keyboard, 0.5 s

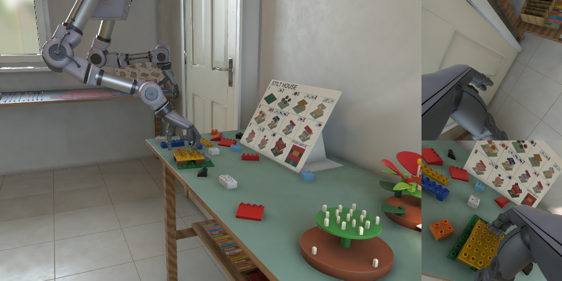R -103 367 1279, 0 100 0, 98 0 19, 70, tips 15 4 124, 24 88 125, 5 89 125, -11 40 66, -27 38 60. L -250 277 1982, -50 85 19, -87 -48 -14, 96, tips 15 12 123, 26 -105 124, 5 -106 125, -16 -106 122, -39 -101 104. Base. Camera 428, 0 26 97, 100 0 0

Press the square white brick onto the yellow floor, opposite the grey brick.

R> d87 r6 w52 q12 x24 thumb 0 9 0 index 0 -7 0 middle 0 -9 0
